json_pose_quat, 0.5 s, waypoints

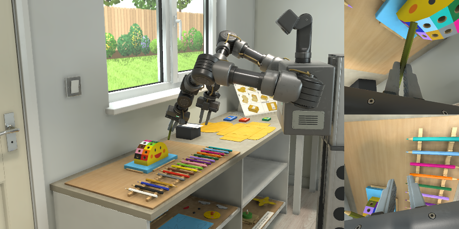R 490 -224 181, 24 -10 -97, -95 15 -25, 22. L 643 -132 165, 43 -40 -81, 90 21 37, 9. Base. Camera 284 1664 614, 19 -96 -20, -98 -19 -2
{"right": {"position": [0.490, -0.224, 0.181], "rotation": [0.059, -0.640, 0.757, -0.118], "gripper": 0.022}, "left": {"position": [0.643, -0.132, 0.165], "rotation": [0.309, 0.627, 0.715, -0.010], "gripper": 0.009}, "base": [0.000, 0.000, 0.000]}

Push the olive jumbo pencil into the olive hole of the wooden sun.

{"right": {"position": [0.467, -0.211, 0.141], "rotation": [0.048, -0.769, 0.615, -0.164]}, "left": {"position": [0.672, -0.187, 0.117], "rotation": [0.395, 0.705, 0.586, 0.049], "gripper": 0.000}}
